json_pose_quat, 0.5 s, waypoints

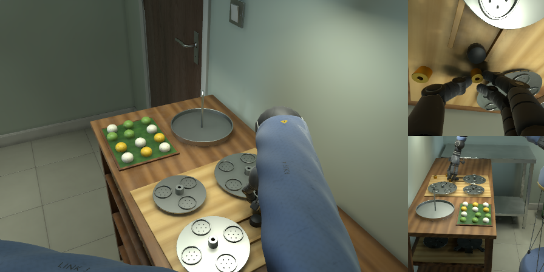R 770 -438 39, 35 17 -92, -9 99 15, 14, tips 0 -19 176, 15 22 179, -15 12 176. Base. Camera 160 -738 710, 62 54 -57, 68 -74 3
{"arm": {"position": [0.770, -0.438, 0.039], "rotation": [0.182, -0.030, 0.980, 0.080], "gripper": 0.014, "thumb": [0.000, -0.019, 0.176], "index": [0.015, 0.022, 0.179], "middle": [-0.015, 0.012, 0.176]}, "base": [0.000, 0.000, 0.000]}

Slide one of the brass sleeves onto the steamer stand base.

{"arm": {"position": [0.780, -0.416, 0.069], "rotation": [0.181, -0.034, 0.979, 0.082], "gripper": 0.000, "thumb": [0.000, -0.007, 0.172], "index": [0.015, 0.006, 0.174], "middle": [-0.015, 0.009, 0.175]}}
